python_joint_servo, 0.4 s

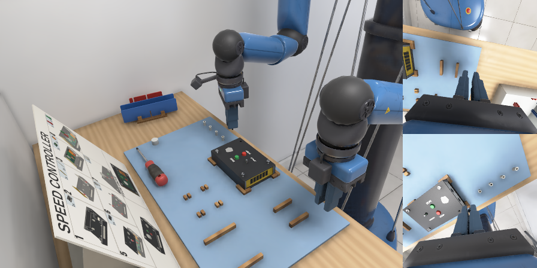R joints -16 -8 120 0 -112 -141, 366 -135 90, 0 0 -100, -39 -92 0, 7. L joints -1 -5 118 0 -113 0, 391 213 95, 0 0 -100, 1 100 0, 12. Torso joints 730. Camera 774 460 566, -37 -73 -57, -85 52 -10
right.servo_j([-0.275, -0.134, 2.087, -0.001, -1.953, -2.469])
right.gripper.move(0.007)
left.servo_j([-0.010, -0.090, 2.061, -0.003, -1.971, 0.003])
left.gripper.move(0.012)
torso.move(0.730)

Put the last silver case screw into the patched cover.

right.servo_j([-0.380, -0.116, 2.046, 0.004, -1.926, -2.852])
right.gripper.move(0.000)
